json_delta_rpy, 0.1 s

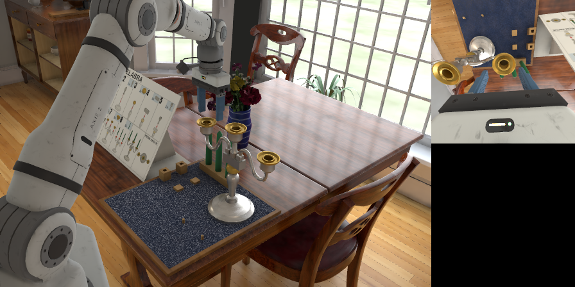R 548 412 277, 1 -3 -100, -27 96 -3, 68. Base. Camera 109 -573 787, 37 79 -49, 91 -41 3

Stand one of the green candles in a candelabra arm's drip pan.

{"arm": {"position": {"x": 15.9, "y": 0.8, "z": -14.2}, "rotation": {"roll": 0.3, "pitch": 0.2, "yaw": 0.0}, "grip": 0.33}}
